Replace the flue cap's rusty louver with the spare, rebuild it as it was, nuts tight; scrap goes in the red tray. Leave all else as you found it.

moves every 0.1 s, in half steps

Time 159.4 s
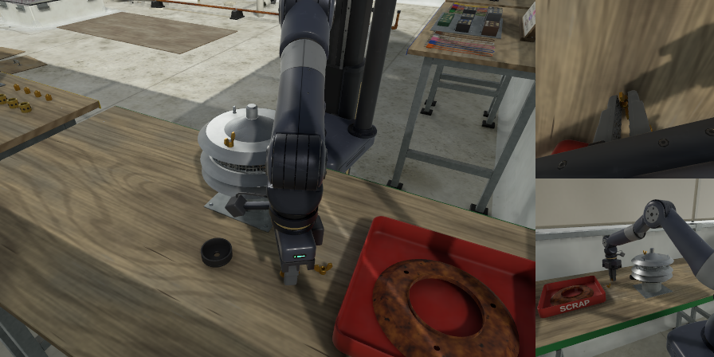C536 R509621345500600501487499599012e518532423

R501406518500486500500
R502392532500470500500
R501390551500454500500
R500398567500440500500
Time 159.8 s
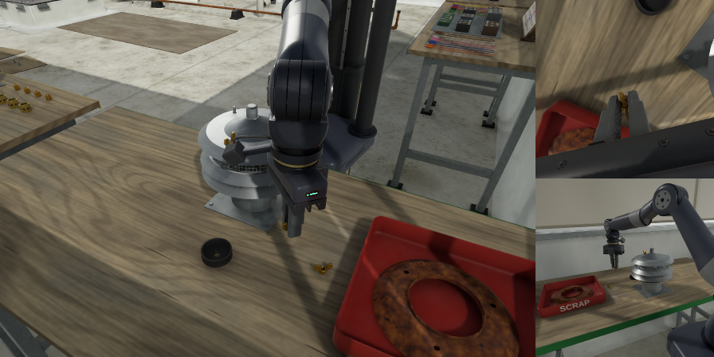C536 R509598353500600500461499592012e519522433

R503404581500426500500
R504422589502418500500
R503434593502414500500
R504444595502410500500
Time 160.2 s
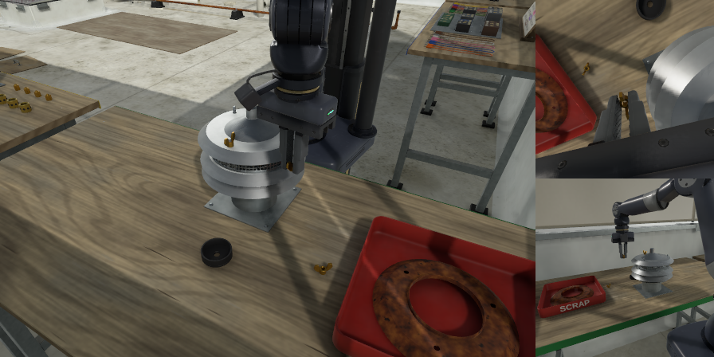C536 R510582372500600500415500553012e520509452

R504452595502410500500
R503458593502410500500
R503462593500412500500
R503470589500416500500
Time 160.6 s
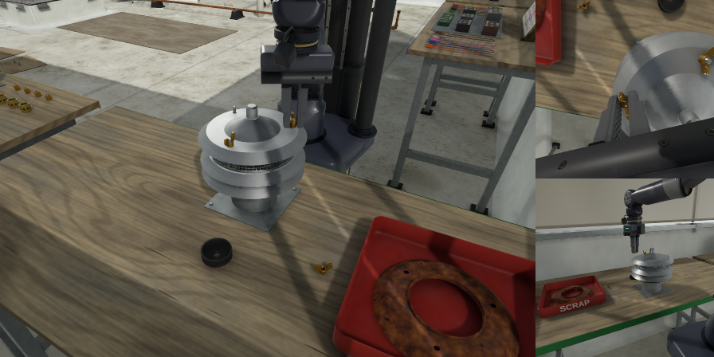C536 R511573391500600500401500489012e522502472

R503478583502420500500
R501494559502442500500
R500508535500466500500
R499510514500486500500
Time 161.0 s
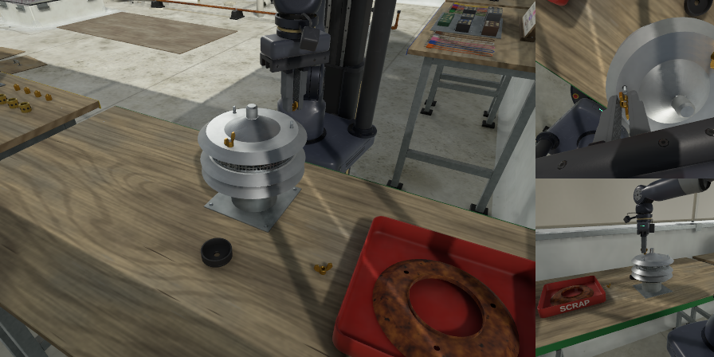C536 R511573402500600501411500454012e524500485

hold
hold
hold
R500512500
R500524500
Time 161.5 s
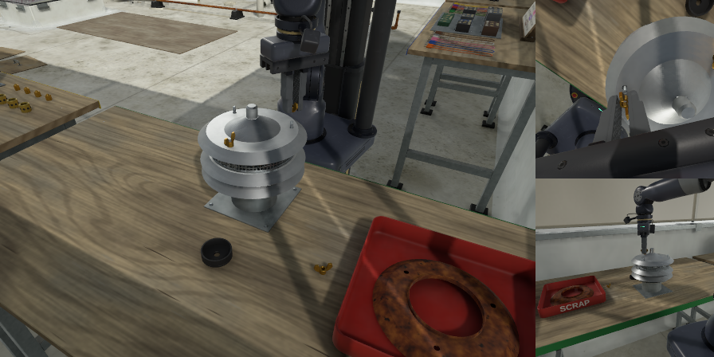C536 R511574402500600501411500454012e524500485

R498528500
R498524500
R498522500
R500518502
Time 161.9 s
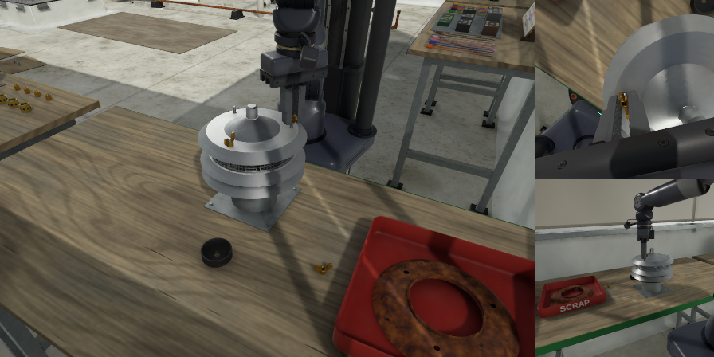C536 R511580402500600501411501454012e524500483

R500510502
hold
R498502502
hold
R498502502500508500500
R498502502500546500500
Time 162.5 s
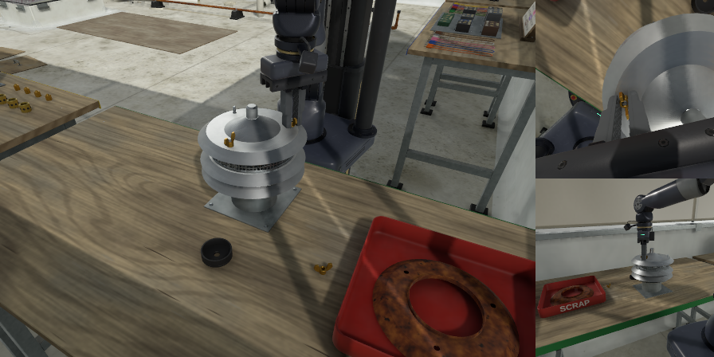C536 R511581402500600501410500456012e524500483

R498502502500580500500
R498502502500562500500
R498500502500526500526
hold
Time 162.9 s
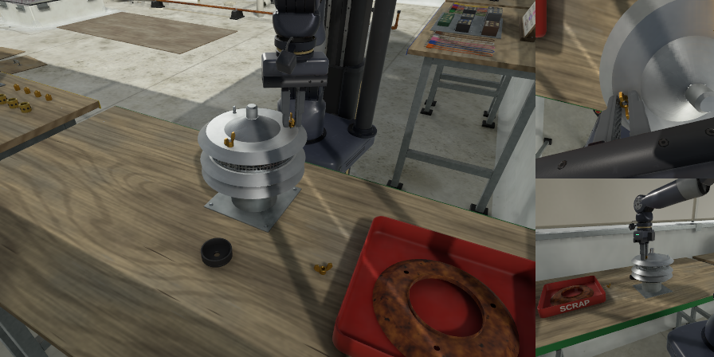C536 R511581402500600501400500493016e524500483

R501498504500500500500
R510496522500494500500
R522496541500488500500
R531498535500484500500
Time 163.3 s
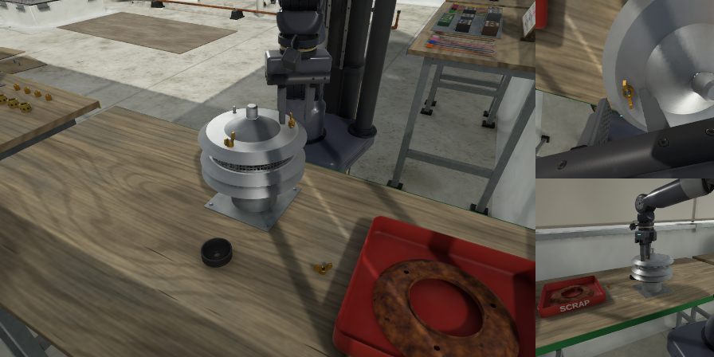C536 R514580406500600501401500489038e524500488

R538498517500484500500
R539500493500484500500
R534500473500484498500
R515500459500484498500
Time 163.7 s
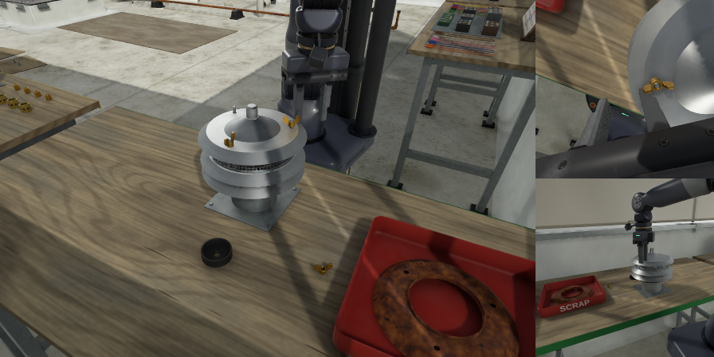C536 R521580406500600501403500477038e525500487

R494498456500484500500
R476500468500484500500
R461500485500484500500
R455500508500482500500
